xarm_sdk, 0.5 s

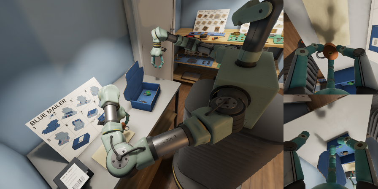R 553 -224 170, 5 18 -98, -65 76 10, 55, tips 0 -70 147, 28 12 145, 1 5 142. L 486 324 96, 0 0 -100, 97 26 0, 40, tips 0 24 146, 25 -14 146, -26 -15 146. Base. Camera 94 582 677, 48 -59 -65, -84 -53 -13
right.set_servo_cartesian([553.3, -224.1, 169.7, 174.0, 9.1, -140.5])
right.set_gripper_position(327)
right.move_thumb(0.0, -69.6, 146.9)
right.move_index(28.5, 12.1, 145.5)
right.move_middle(1.4, 5.4, 142.5)
left.set_servo_cartesian([486.0, 324.4, 95.7, 179.9, 0.0, 104.8])
left.set_gripper_position(237)
left.move_thumb(0.0, 24.4, 145.7)
left.move_index(25.0, -14.4, 145.9)
left.move_middle(-26.2, -14.9, 146.0)
base.move(0.0, 0.0, 0.0)

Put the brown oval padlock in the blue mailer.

right.set_servo_cartesian([553.2, -224.5, 169.7, 173.9, 9.2, -140.5])
right.set_gripper_position(325)
right.move_thumb(0.0, -69.2, 147.2)
right.move_index(28.8, 11.9, 145.6)
right.move_middle(1.6, 5.3, 142.3)
left.set_servo_cartesian([476.9, 184.1, 120.5, 180.3, 0.1, 108.8])
left.set_gripper_position(147)
left.move_thumb(0.0, 9.6, 139.7)
left.move_index(5.1, -2.6, 137.0)
left.move_middle(-6.4, -4.0, 137.2)
base.move(0.1, 0.0, 0.0)
